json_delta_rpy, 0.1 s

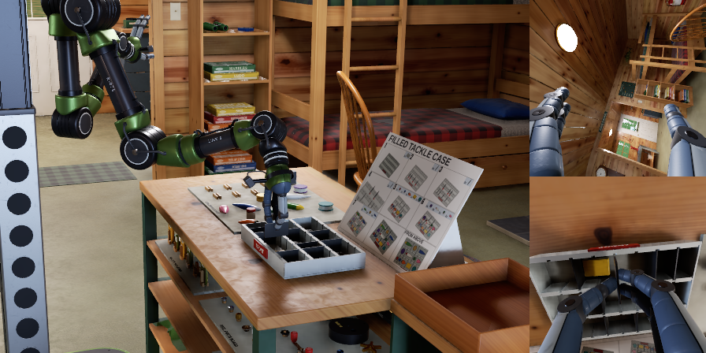R 458 -573 85, 0 6 -100, -1 100 6, 0, tips 0 -7 144, 12 7 146, -12 7 146. L 410 586 433, 64 71 29, 19 22 -96, 126, tips 0 75 145, 12 -74 147, -12 -74 147. Base. Camera -250 -2331 718, 35 90 -26, 93 -36 1

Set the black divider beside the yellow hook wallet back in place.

{"right": {"position": {"x": -0.5, "y": -0.7, "z": -2.0}, "rotation": {"roll": 1.3, "pitch": 0.6, "yaw": 0.0}}}
